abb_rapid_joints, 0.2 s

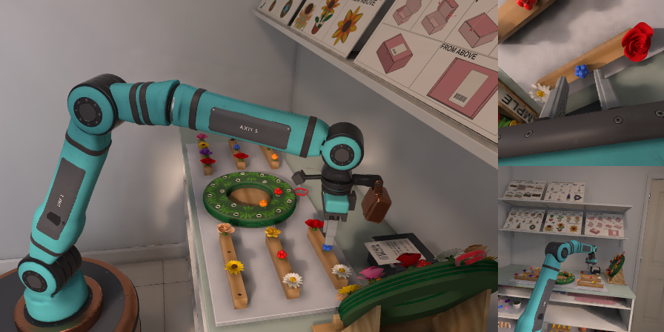R joints 13 20 77 0 82 -8, 838 -184 932, 0 0 -100, 9 100 0, 37. Base. Camera 629 -953 1499, 2 89 -46, 100 0 4
MoveAbsJ [13.3,19.8,77.4,-0.1,82.4,-8.2], vmax, fine, tool0;
g_MoveTo 37.4;
Set_base [0.0,0.0,0.0];

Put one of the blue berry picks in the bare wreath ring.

MoveAbsJ [13.3,20.0,78.3,-0.1,81.3,-8.2], vmax, fine, tool0;
